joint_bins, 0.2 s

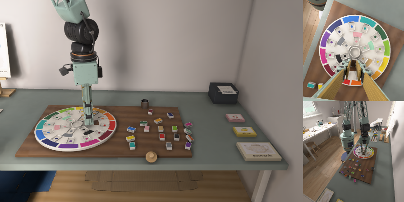R joints 0 29 127 0 23 35, 614 1 53, 0 0 -100, 57 82 0, 22. Torso joints 51. Base. Camera 68 -699 566, 72 53 -45, 61 -79 5

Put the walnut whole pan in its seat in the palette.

128 128 128 128 128 128 48 128 128 128 128
